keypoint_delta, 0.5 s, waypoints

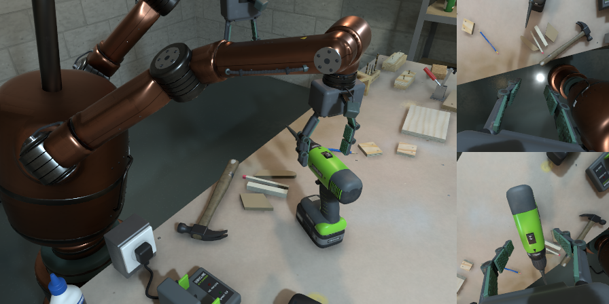R 209 494 683, -2 100 5, -94 0 -35, 100. L 28 387 981, 1 100 -1, -94 1 -35, 60. Camera 722, -1 58 81, 100 2 0

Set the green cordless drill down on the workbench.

R467439496499500500499499500 L499500500
